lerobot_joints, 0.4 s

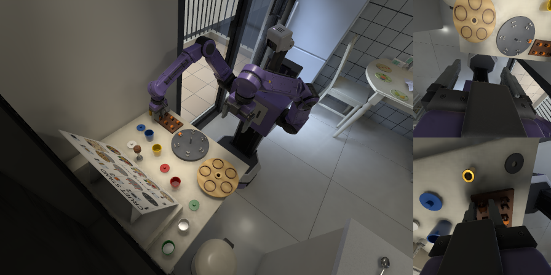R joints 151 16 -3 90 5 -71 102, 534 -354 30, 0 0 -100, -100 -7 0, 30. L joints 157 -1 35 53 38 -136 80, 482 82 323, 0 0 -100, 0 -100 0, 94. Torso joints 515. Base. Camera 1000 298 885, -52 -33 -79, -67 73 14
{"right_j1.pos": 151.2, "right_j2.pos": 16.3, "right_j3.pos": -3.1, "right_j4.pos": 90.0, "right_j5.pos": 5.3, "right_j6.pos": -71.1, "right_j7.pos": 102.0, "right_grip.pos": 32, "left_j1.pos": 157.0, "left_j2.pos": -0.7, "left_j3.pos": 34.5, "left_j4.pos": 53.0, "left_j5.pos": 38.3, "left_j6.pos": -136.1, "left_j7.pos": 79.9, "left_grip.pos": 100, "t1.pos": 514.7, "forward.pos": 0.0, "left.pos": 0.0, "turn_left.pos": 0.0}

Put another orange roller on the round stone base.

{"right_j1.pos": 151.7, "right_j2.pos": 16.1, "right_j3.pos": -3.2, "right_j4.pos": 89.9, "right_j5.pos": 5.8, "right_j6.pos": -71.9, "right_j7.pos": 102.2, "right_grip.pos": 0, "left_j1.pos": 157.0, "left_j2.pos": -0.7, "left_j3.pos": 34.5, "left_j4.pos": 53.1, "left_j5.pos": 38.3, "left_j6.pos": -136.1, "left_j7.pos": 79.9, "left_grip.pos": 100, "t1.pos": 514.7, "forward.pos": 0.0, "left.pos": 0.0, "turn_left.pos": 0.0}
